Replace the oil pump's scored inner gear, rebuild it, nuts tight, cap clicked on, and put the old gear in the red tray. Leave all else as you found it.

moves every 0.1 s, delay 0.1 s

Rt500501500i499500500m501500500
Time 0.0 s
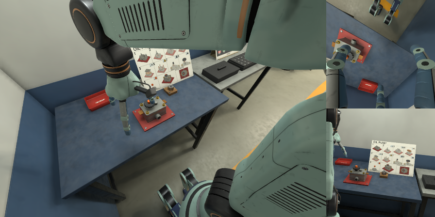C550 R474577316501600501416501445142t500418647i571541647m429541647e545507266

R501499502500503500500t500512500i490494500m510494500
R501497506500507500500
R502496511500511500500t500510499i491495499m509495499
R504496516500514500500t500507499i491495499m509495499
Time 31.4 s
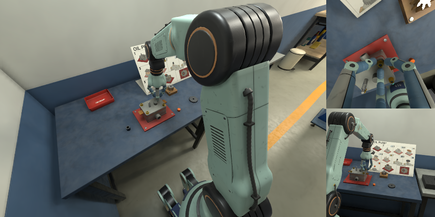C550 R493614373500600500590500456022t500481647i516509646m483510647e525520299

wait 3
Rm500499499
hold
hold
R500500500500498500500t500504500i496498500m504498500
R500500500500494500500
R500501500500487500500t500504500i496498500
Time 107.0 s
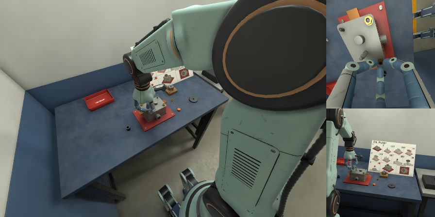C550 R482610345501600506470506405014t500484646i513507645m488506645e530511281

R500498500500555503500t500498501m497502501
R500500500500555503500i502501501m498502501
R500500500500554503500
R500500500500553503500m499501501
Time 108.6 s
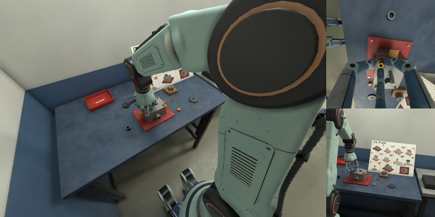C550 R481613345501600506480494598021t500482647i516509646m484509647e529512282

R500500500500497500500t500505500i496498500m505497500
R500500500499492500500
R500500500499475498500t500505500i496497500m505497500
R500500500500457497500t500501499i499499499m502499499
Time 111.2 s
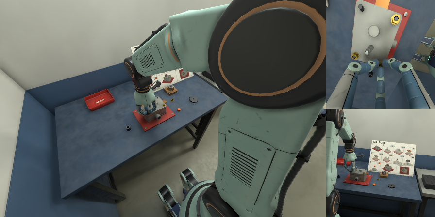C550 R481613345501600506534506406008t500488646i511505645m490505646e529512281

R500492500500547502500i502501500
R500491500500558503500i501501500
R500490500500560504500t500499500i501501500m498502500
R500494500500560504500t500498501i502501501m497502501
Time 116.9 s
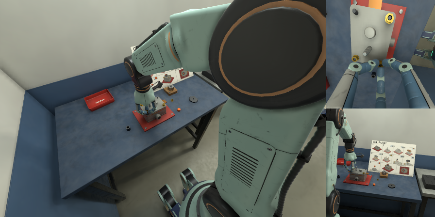C550 R481613345501600506529506404008t500488646i511506646m490506646e529512281

R500500500500498500500
hold
hold
R500498500
R500495500
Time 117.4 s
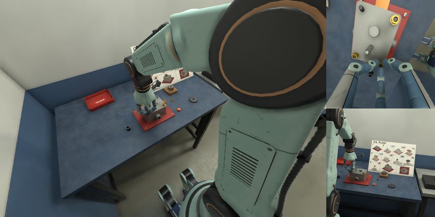C550 R481613345501600506534505406008t500488646i511506646m490506646e529512281

R500491500m508494496
R499489499500503500500
R496490495500515501500
R493493491499530501500
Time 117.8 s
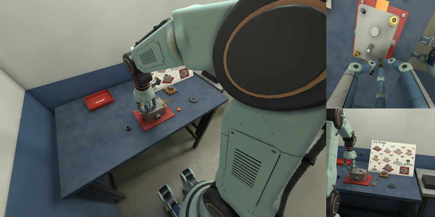C550 R481610345501600506533505406008t500488646i511506646m490506646e530511280

R489496486499541502500
R485498483499547502500
R485504482499550502500
R486511483499551502500
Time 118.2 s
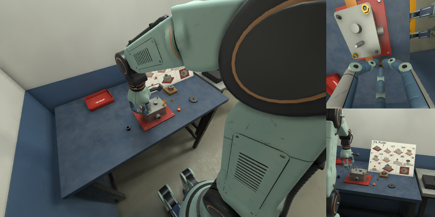C550 R477607339501600505476505403008t500488646i511506646m490506646e531511279

R488517484498551503500
R489520486498551503500
R491521489499551502500
R492522490499551501500
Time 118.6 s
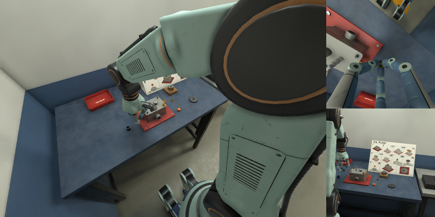C550 R471614332500600503415502447008t500488646i511506646m490506646e528511280

R492523490498551501500
R492522490499551501500
R493521491499551501500
R494519492499549501500
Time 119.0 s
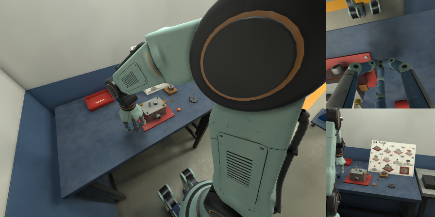C550 R467623328501600502402501521008t500488646i511506646m490506646e524513283

R495516493499540501500
R496512495499528501500
R498511497499515501500
R500511499
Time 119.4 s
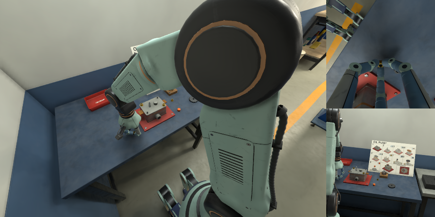C550 R465630325500600500431500572008t500488646i511506646m490506646e520515285

R500508500
R500504500
R500502500
hold
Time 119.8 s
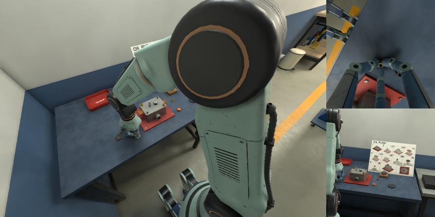C550 R465634325500600500434500575008t500488646i511506646m490506646e519516286

hold
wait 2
Rt500504498i495497497m504497498
Rt500499500i499500500m501500500
R500500500t500498500i502501500m498501500
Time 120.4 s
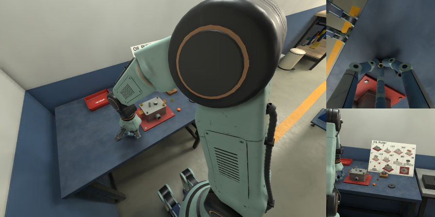C550 R465634325499600500434500575009t500488646i512506646m490506646e519516286

Rt500496500i503502500m496502500
Rt500495500i504502500m494503500
Rt500494500i504502500
Ri502501500
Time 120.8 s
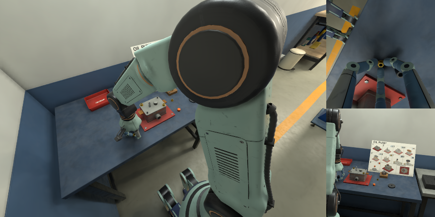C550 R465634325500600500434500575016t500484646i514508646m487508646e519516286

Rt500497500
R500499500t500500501
R500497500t500501500
R500494500t500502499i497498499m503498499
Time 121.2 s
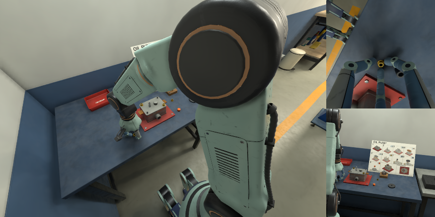C550 R465634325500600500434500575023t500480647i516509646m484509646e519516286

R500490500t500501500i500501500m500500501
R502485502500508500500i501501500m499500500
R506479506500523499500
R511473511500536499500
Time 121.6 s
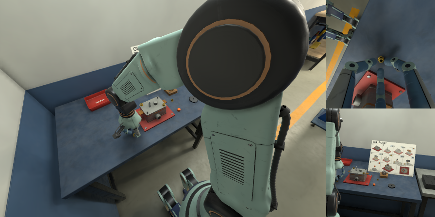C550 R466628325500600500441500581022t500481647i516509646m484509646e521515284

R515465515500545500500
R518461518500549500500
R521460520499551500500
R525465523499551499500
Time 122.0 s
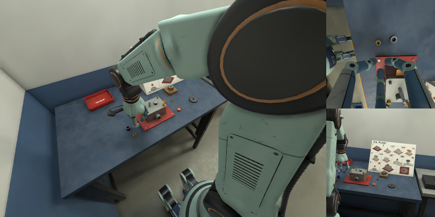C550 R473613332499600500506500600022t500481647i517510646m483509646e528511280

R529471526500550499500
R532478530500550499500
R534485532500551499500
R534495532500550499500
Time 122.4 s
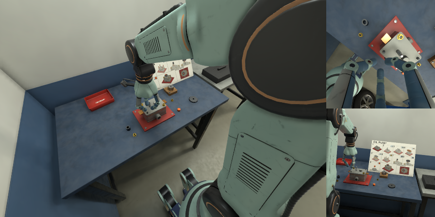C550 R484602342499600500566500575022t500481647i517510646m483509646e533510277

R534506532500550499500
R530514527500551499500
R521516519500550499500
R513514512500544499500
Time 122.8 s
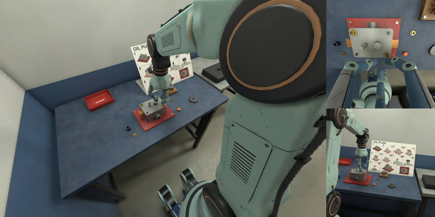C550 R499604356500600499600500498022t500481647i517510646m483509646e533511282

R508511507500534500500
R504507504501521500500
R501503501501509499500
hold
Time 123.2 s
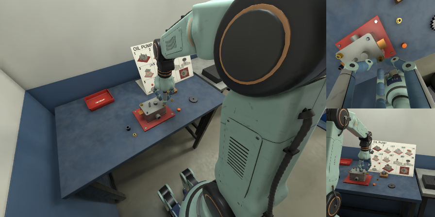C550 R502608359499600500590501457022t500481647i517510646m483509646e532512285

R500500500
hold
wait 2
R500503500500508501500
R500506499500515501500
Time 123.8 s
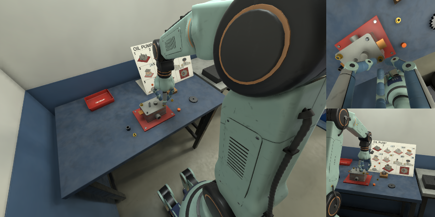C550 R502608359500600500589500455022t500481647i517510646m483509646e532512285

R500510499500511500500
R500512500
R500511500
R500509500
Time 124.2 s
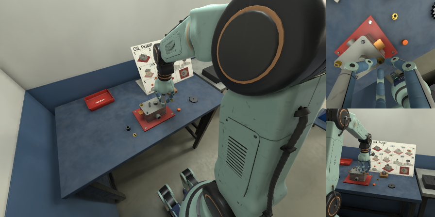C550 R502612359500600500582500443022t500481647i517510646m483509646e532513286

R500505500
R500503500
R500501500
hold
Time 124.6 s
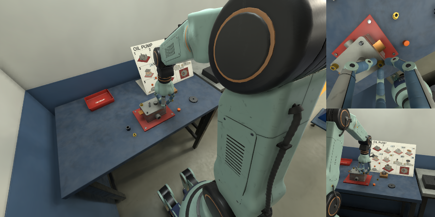C550 R502614359500600500582500443022t500481647i517510646m483509646e531513287

hold
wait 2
R500500500500498500500t500505500i496498500m504498500
R500500500500495500500
R500500500500488500500t500505500i496498500
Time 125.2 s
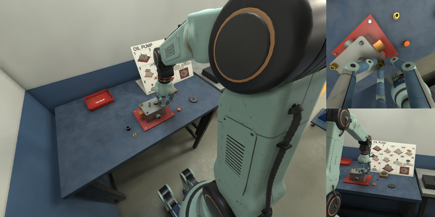C550 R502614359500600500583500445018t500484647i515509646m485508646e531513287

R500500500500479500500t500504500i496498500m504498500
R500500500500464500500t500503499i498498499m503499499
R500500500500451500500t500510494i488493493m512493493
R501500500501446500500t500518489i480488485m521488485
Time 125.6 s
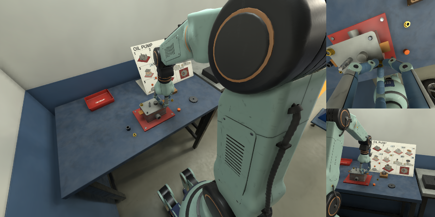C550 R502614359500600500599500484011t500487647i511507646m488507646e531513287

R501500500501445500500t500519488i479487484m523488483
R501499500500444500500t500521487i477487483m524487482
R501500500500444500500t500523485m524487481
R500503500500444500500t500517489i477487482m523487482
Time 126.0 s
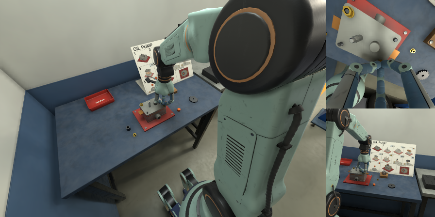C549 R502613359500600500578500562000t500493643i508504643m493504643e531513287

R500503500500445500500i476487480m524486480
R500503500500445500500t500518488
R500503500501445500500
R501503500501445500500
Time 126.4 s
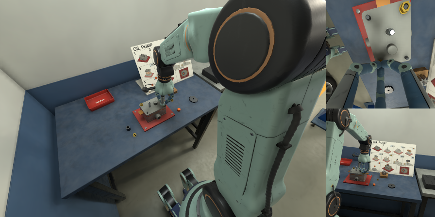C550 R502613359500600500516500599000t500493643i508504643m493504643e531513287

R501503500500444499500
R501503500500444499500
R501503500500444500500
R501503500500445500500
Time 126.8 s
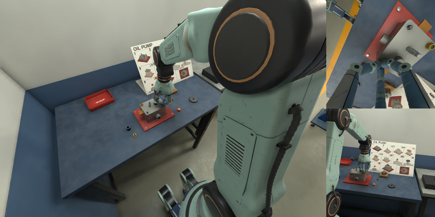C549 R502613359500600500430500571000t500493643i508504643m493505643e531513287

R501503500501444500500
R501503500501444500500
R501503500500445500500
R501503501500445500500
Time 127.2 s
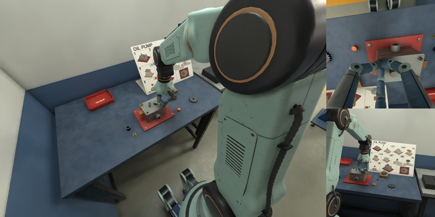C549 R502613359500600500400500495000t500493643i508504643m493505643e531513287

R501503501501445500500
R501503501501444500500
R501503501500444500500
R501503501500445500500
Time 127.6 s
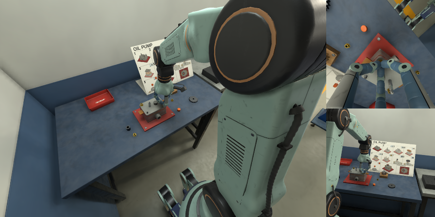C549 R502613359500600500436500423000t500494643i508504643m493505643e531513287

R501503501501448500500
R501504501501468500500
hold
R501504501500498500500
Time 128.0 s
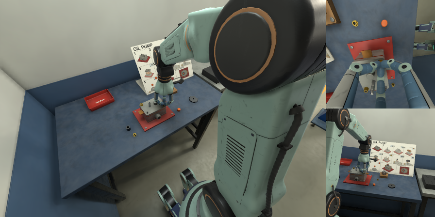C549 R502613359500600500491500400000t500494643i508504643m492505643e531513287

hold
hold
R501501501t500517489i476486481m524486481
R501499501500505499500t500511493i483490487m517490487
R501496501500526499500t500498500i497498498m503498498
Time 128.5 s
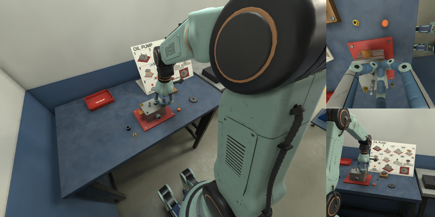C549 R502613359499600500492500400000t500493643i508504643m492505643e531513287

R501494501500548500500t500489503i507504502m493504502
R501490501500558500500t500488503i509505503m491505503
R500490500499561500500t500491503
R499494500499560500500t500497501m496502502
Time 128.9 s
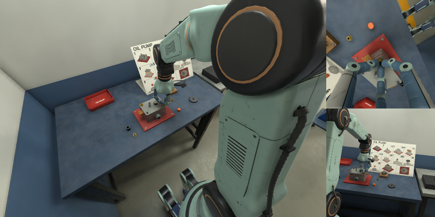C550 R502611359500600500447500415008t500487645i510506644m490506644e532513286

R500498500499559500500
R500500501500559500500
R500500501500559500500
R500500500499560500500
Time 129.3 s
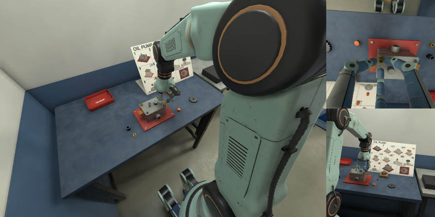C550 R502609359500600500400500499021t500482646i516509646m484509647e532512285

R500500500499560500500
R500500500500560500500
R500500500500560500500
R500500500499559500500
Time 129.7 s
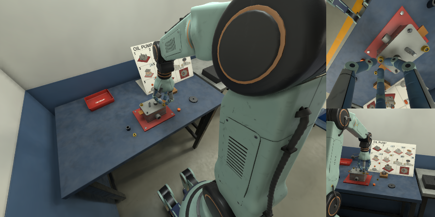C550 R502609359500600500438500578021t500482646i516509646m484509647e532512285

R500500500499559500500
R500500500500559500500
R500500499500560500500
R500500500500560500500
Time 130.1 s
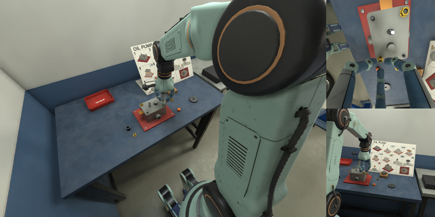C550 R502609359500600500521500598021t500482646i516509646m484509647e532512286

R500500500500560500500
R500500500500559500500
R500501500499559500500
R500505500499559500500
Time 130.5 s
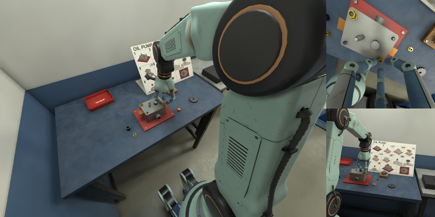C550 R502609359500600500590500543021t500482646i516509646m484509647e532512285

R500510500500559500500
R500512500500559500500
R500510500500555500500
R500506500500535500500
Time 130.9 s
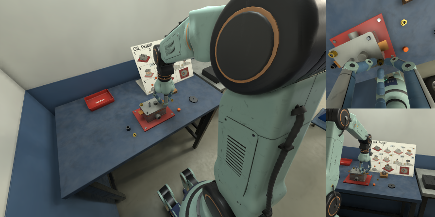C550 R502613359500600500590500457021t500482646i516509646m484509647e531513287

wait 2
R500500500500500500500
hold
Rt500505500i496498500m505497500
R500500500500498500500
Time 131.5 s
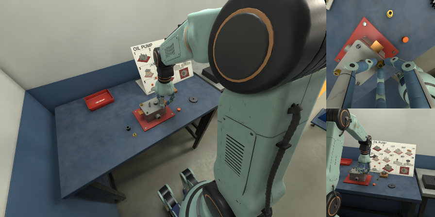C550 R502614359500600500573500432021t500482646i516509646m484509647e531513287

R500500500500492500500t500505500i496498500m505497500
R500500500500472500500t500501500m501499499
R500500500500452500500t500507496i491494494m511494493
R500500500501443500500t500515491i482489487m521489486
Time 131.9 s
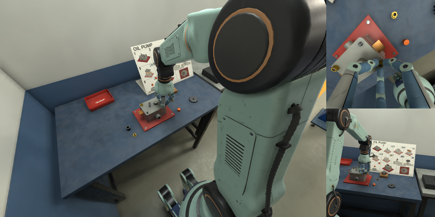C550 R502614359500600500585500447012t500486647i512507646m487507647e531513287

R500500500501441500500t500521487i475486481m528485479
R501499500501441500500t500522486i474486480m529484477
R501499500500441500500t500522486i474486480
R500499500500442500500
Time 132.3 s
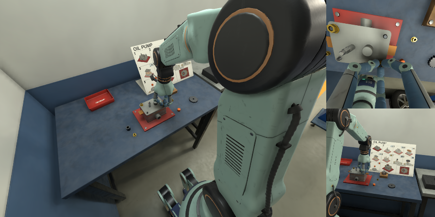C550 R502614359500600500595500531007t500488645i510505644m490506645e531513287

R500499500500442500500t500523485i473486479
R501499500501441500500
R501499500501440500500
R501499500500441500500
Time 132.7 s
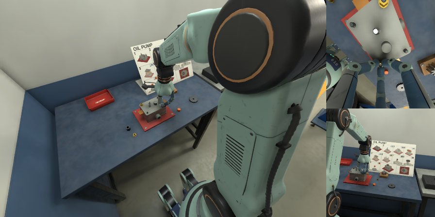C550 R502614359500600500536500593007t500488645i510505644m491506645e531513287

R500499501500441500500
R500499500500442500500
R501499500500441500500i472487479m526482477
R501500500500440500500
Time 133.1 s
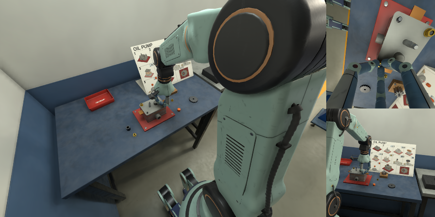C550 R502614359500600500461500592007t500489645i511504644m491506645e531513287

R501499500501441500500
R501499500501441500500
R500499500501440500500
R500499500500441500500
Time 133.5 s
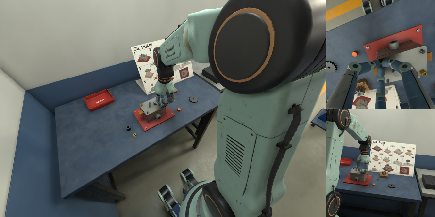C550 R502614359500600500401500516007t500489645i510506645m491506645e531513287

R501499500500441500500
R501500500501441500500
R501500500501442500500
R500499500501441500500
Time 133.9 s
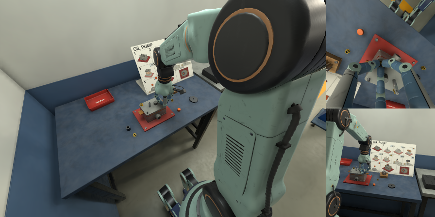C550 R502614359500600500425500434007t500489645i510506645m490506645e531513287

R500499500501445500500
R501500500500465500500
hold
hold
